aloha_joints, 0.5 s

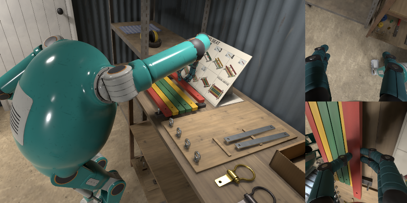R joints 124 37 -103 50 -46 92 -128, 577 -88 900, -35 13 -93, 88 -29 -37, 17, tips 0 -18 144, 12 17 145, -12 17 145. L joints -36 18 8 126 -149 37 -100, 163 372 583, 51 0 -86, 0 -100 0, 126, tips 0 75 145, 12 -74 147, -12 -74 147. Torso joints 395. Base. Camera -251 -755 1441, 56 62 -55, 75 -66 3
[-0.635, 0.309, 0.146, 2.207, -2.600, 0.647, -1.752, 1.00, 0.000, 0.075, 0.145, 0.012, -0.074, 0.147, -0.012, -0.074, 0.147, 2.164, 0.653, -1.798, 0.879, -0.811, 1.610, -2.241, 0.14, 0.000, -0.018, 0.144, 0.012, 0.017, 0.145, -0.012, 0.017, 0.145, 0.395, 0.000, 0.000, 0.000]

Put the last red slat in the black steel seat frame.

[-0.636, 0.309, 0.146, 2.207, -2.600, 0.646, -1.752, 1.00, 0.000, 0.075, 0.145, 0.012, -0.074, 0.147, -0.012, -0.074, 0.147, 2.154, 0.653, -1.799, 0.883, -0.818, 1.597, -2.245, 0.02, 0.000, 0.012, 0.127, 0.012, -0.005, 0.135, -0.012, -0.004, 0.136, 0.395, 0.000, 0.000, 0.000]
